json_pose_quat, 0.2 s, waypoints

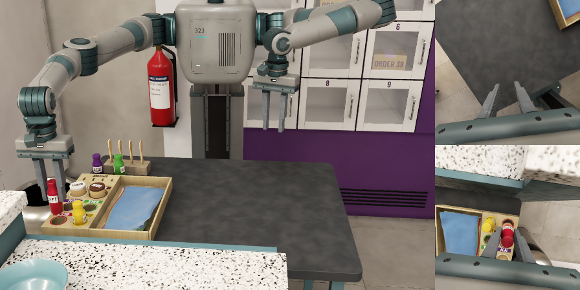R 811 -408 118, 0 1 -100, -8 -100 -1, 32. L 529 186 199, 1 -1 -100, -43 -91 0, 38. Base. Camera 1843 41 731, -91 -2 -41, -2 100 -1
{"right": {"position": [0.811, -0.408, 0.118], "rotation": [0.003, -0.999, 0.040, 0.003], "gripper": 0.032}, "left": {"position": [0.529, 0.186, 0.199], "rotation": [0.002, 0.976, -0.218, 0.005], "gripper": 0.038}, "base": [0.000, 0.000, 0.000]}

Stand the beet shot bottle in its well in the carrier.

{"right": {"position": [0.814, -0.410, 0.096], "rotation": [-0.002, -0.999, 0.036, -0.001], "gripper": 0.030}, "left": {"rotation": [0.005, 0.977, -0.212, 0.002]}}
